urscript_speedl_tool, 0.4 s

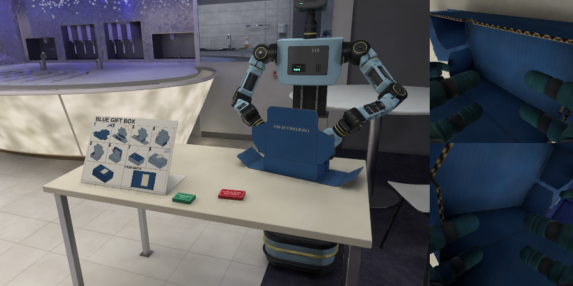R 262 521 1416, 54 69 -48, 77 -64 -5, 37, tips 19 -27 111, 19 27 111, -19 26 111, -19 -27 111. L 407 522 1386, -62 73 28, 60 67 -44, 37, tips 19 27 112, 19 -26 110, -19 -26 110, -19 26 111. Base. Camera 612, -1 32 95, 100 4 0

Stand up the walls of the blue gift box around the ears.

speedl(in_tool([0.000, 0.000, 0.000, 0.00, 0.00, 0.00]), a=5) # right
rq_move(163) # right
set_thumb([0.000, 0.000, 0.000]) # right
set_index([0.000, 0.000, 0.000]) # right
set_middle([0.000, 0.000, 0.000]) # right
set_ring([0.000, 0.000, 0.000]) # right
speedl(in_tool([-0.004, -0.002, 0.029, -0.01, 0.10, -0.09]), a=5) # left
rq_move(165) # left
set_thumb([0.000, 0.000, 0.000]) # left
set_index([0.000, 0.000, 0.000]) # left
set_middle([0.000, 0.000, 0.000]) # left
set_ring([0.000, 0.000, 0.000]) # left
set_base([0.000, 0.000, 0.000])
